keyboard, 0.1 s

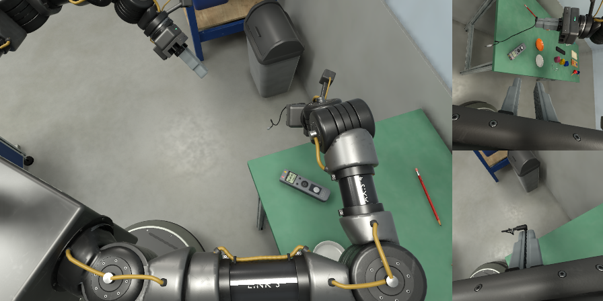R 147 716 439, -2 80 60, 100 3 -1, 1. L -101 631 511, 65 60 -46, 5 -64 -77, 22. Camera 965, -6 90 43, 100 7 0

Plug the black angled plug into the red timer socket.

R> a13 r5 w3 i1 q4 l2 x1 L> d10 r1 s1 k1 j1
